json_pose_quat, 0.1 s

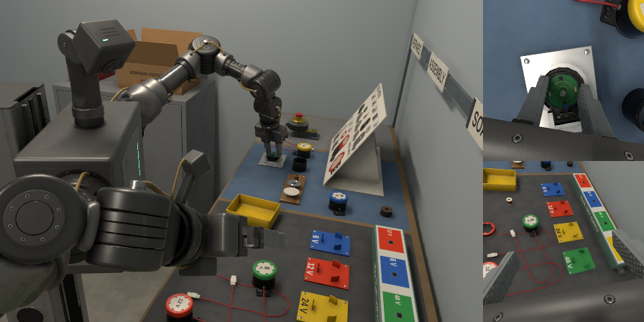R 349 -393 289, 58 61 -54, 81 -45 37, 110. L 554 479 31, 21 24 -95, 76 -66 0, 35. Base. Camera 301 -847 633, 9 90 -43, 100 -8 4
{"right": {"position": [0.349, -0.393, 0.289], "rotation": [0.084, -0.710, -0.518, -0.470], "gripper": 0.110}, "left": {"position": [0.554, 0.479, 0.031], "rotation": [0.068, -0.898, -0.409, -0.148], "gripper": 0.035}, "base": [0.000, 0.000, 0.000]}

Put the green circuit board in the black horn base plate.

{"left": {"gripper": 0.045}}
